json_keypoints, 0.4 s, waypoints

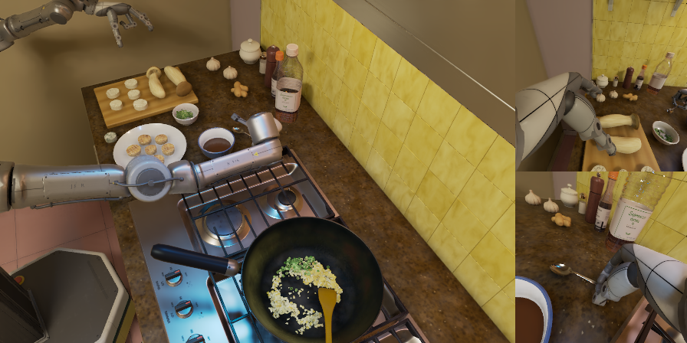R 853 -273 915, -8 32 -94, 95 32 3, 0, tips 18 40 122, 20 56 124, 7 48 71, -11 46 63. L 699 233 1119, 16 -63 -76, -99 -10 -13, 104, tips 9 11 133, 26 -112 135, 7 -112 136, -11 -43 71. Camera 285 -993 1814, 40 52 -76, 79 -61 1
{"right": {"points": [863.0, -311.6, 1028.5, 843.6, -276.5, 915.0, 862.5, -270.1, 915.5], "thumb": [17.9, 39.7, 122.3], "index": [19.6, 55.6, 124.1], "middle": [7.3, 48.2, 71.0], "ring": [-10.7, 45.7, 63.0]}, "left": {"points": [679.8, 308.6, 1209.3, 638.2, 226.1, 1110.8, 760.3, 238.9, 1126.4], "thumb": [8.7, 10.6, 132.8], "index": [26.0, -112.0, 134.9], "middle": [7.0, -112.3, 135.5], "ring": [-10.7, -43.5, 71.3]}}

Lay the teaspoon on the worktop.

{"right": {"points": [863.0, -311.7, 1027.9, 843.4, -276.8, 914.3, 862.7, -270.2, 914.8], "thumb": [17.9, 45.0, 120.4], "index": [20.5, 49.6, 121.2], "middle": [7.2, 48.1, 70.9], "ring": [-10.7, 44.9, 62.9]}, "left": {"points": [680.4, 336.9, 1222.6, 638.8, 254.6, 1123.9, 760.9, 267.5, 1139.4], "thumb": [9.0, 10.8, 132.9], "index": [25.9, -112.2, 135.5], "middle": [7.1, -112.5, 135.5], "ring": [-10.7, -43.5, 70.6]}}
